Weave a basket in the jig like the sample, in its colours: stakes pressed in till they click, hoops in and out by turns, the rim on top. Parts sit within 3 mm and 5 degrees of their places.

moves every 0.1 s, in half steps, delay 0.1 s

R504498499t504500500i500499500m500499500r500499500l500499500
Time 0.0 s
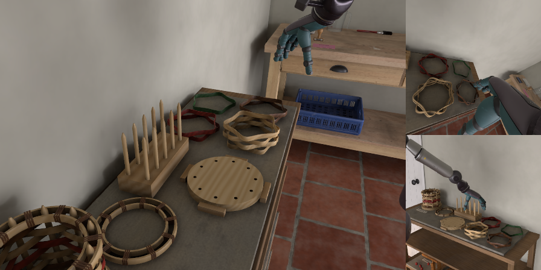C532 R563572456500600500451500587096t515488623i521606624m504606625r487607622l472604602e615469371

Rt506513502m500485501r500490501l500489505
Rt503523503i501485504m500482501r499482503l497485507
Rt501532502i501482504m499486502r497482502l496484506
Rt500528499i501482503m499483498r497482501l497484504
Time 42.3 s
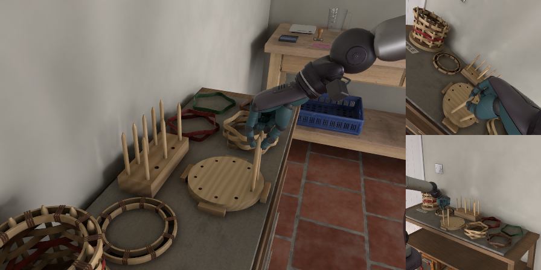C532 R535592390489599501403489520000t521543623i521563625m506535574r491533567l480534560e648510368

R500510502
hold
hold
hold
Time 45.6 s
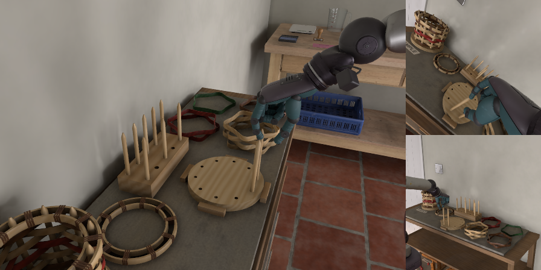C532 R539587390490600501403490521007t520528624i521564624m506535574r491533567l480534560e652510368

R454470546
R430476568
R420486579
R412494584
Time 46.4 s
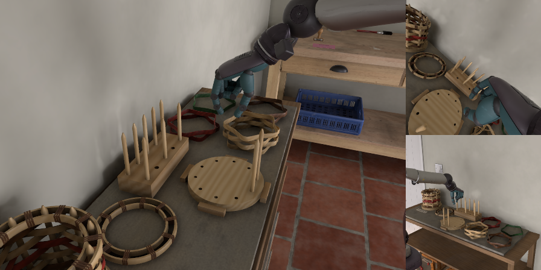C532 R517583411494600501402494520007t520528624i521565625m506535574r491533567l480534560e624511369

R413498586
R414500584
R418502581
R429518572
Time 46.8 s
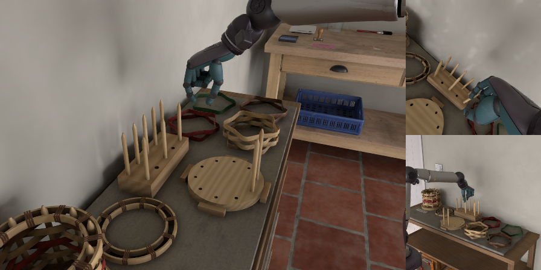C532 R502583426494600501402494520007t520528624i521565625m506535574r491533567l480534560e605516375

R443538558
R466554535
R484560516
R497550504
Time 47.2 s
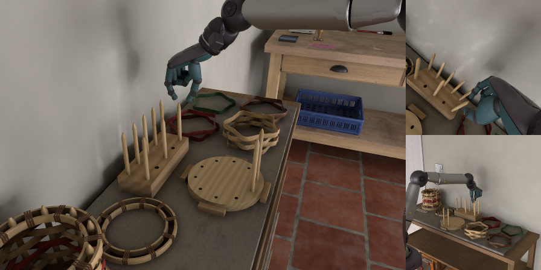C532 R491588436494600501402494520007t520528624i521565625m506535574r491533567l480534560e593524382

R502538502
R504522499
hold
hold
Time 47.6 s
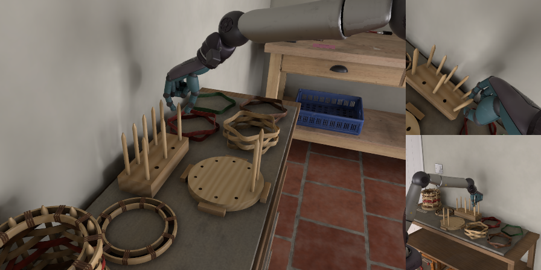C532 R490595437493600501402493520007t520528624i521565625m506535574r491533567l480534560e591525384

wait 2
Rt499503501i501498500
hold
Rt499504500
Rt500506499i500498500
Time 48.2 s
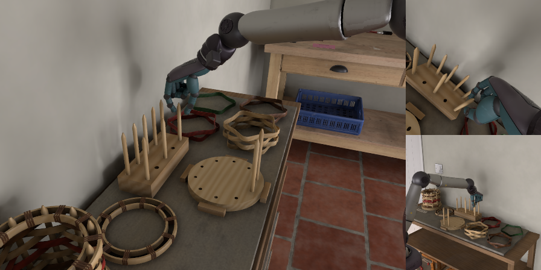C532 R490596437493600501402493520004t519530625i522563625m506535574r491533567l480534560e591525384

Rt501507499
Ri500498500
Rt501505499i500498500
Rt501506499i500498500
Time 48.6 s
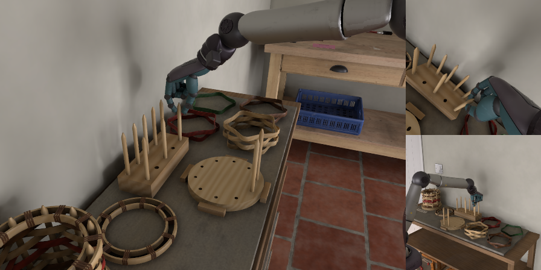C532 R490596437493600501402493520000t520537624i522561625m506535574r491533567l480534560e591525384

Ri499497500
Rt501505499
Rt501506498
Rt501507498
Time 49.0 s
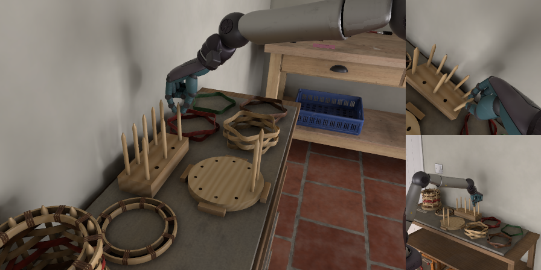C532 R490596437493600501402493520000t520540624i521561626m506535574r491533567l480534560e591525384

Rt501508498
hold
R502488502e495502493
R502470502
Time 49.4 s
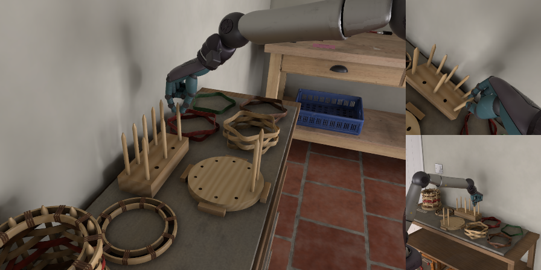C532 R490596437493600501402493520000t521542624i521562626m506535574r491533567l480534560e591525384

R502446500
R502428500
R519428491
R549444477
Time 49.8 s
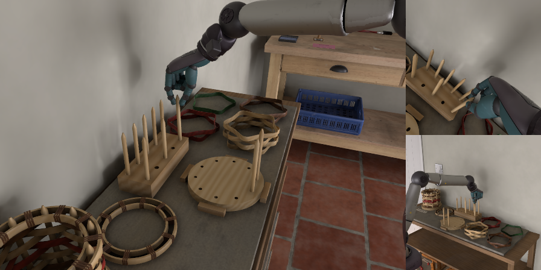C532 R490589437493600501402493520000t521542624i521563626m506535574r491533567l480534560e592525382

R584466461
R608484447
R619498440
R625504439
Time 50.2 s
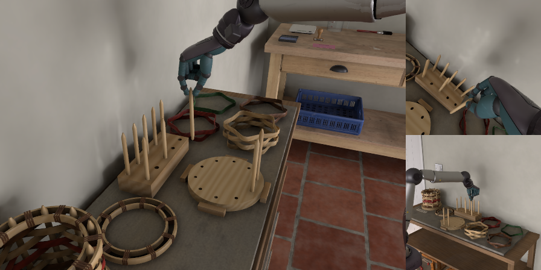C532 R502581431493600501402493521000t521542624i521563626m506535574r491533567l480534560e604517377

R625510439
R625514439
R610524445
R585532458
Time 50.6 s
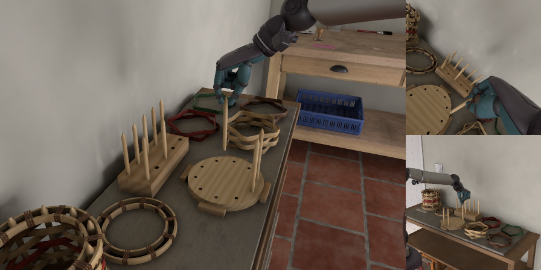C532 R525583419493600502402493521000t521542624i521563626m506535574r491533567l480534560e630510369

R555532475
R529522488
hold
hold
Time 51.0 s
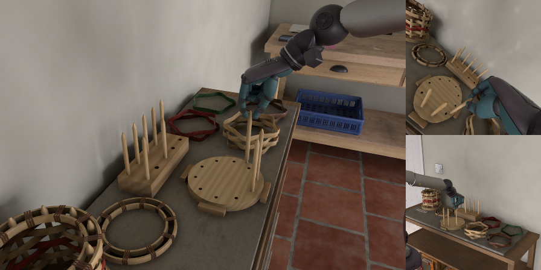C532 R534588415493600501402493520000t521542624i521563626m506535574r491533567l480534560e636509368

hold
hold
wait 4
R507500493499500504500
R511500489497500506500
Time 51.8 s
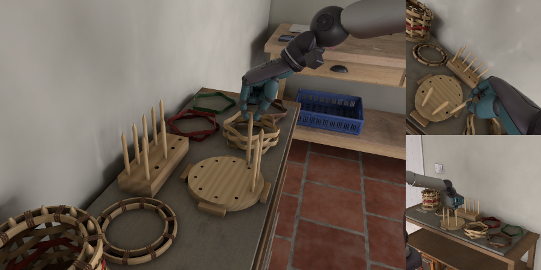C532 R534588415493600501402493520000t521542624i521563626m506535574r491533567l480534560e636509368

R513500488497500506500
hold
R504500497498500502500
hold
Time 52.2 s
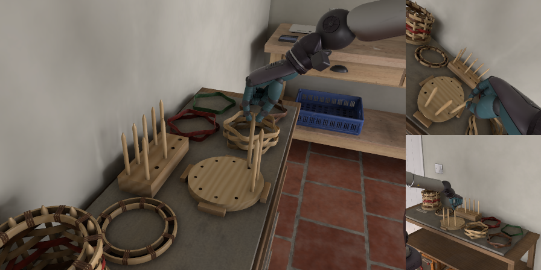C532 R536588413490600500403490520000t521542624i521563626m506535574r491533567l480534560e639509368

hold
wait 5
R504498499
R504500497
R504502497
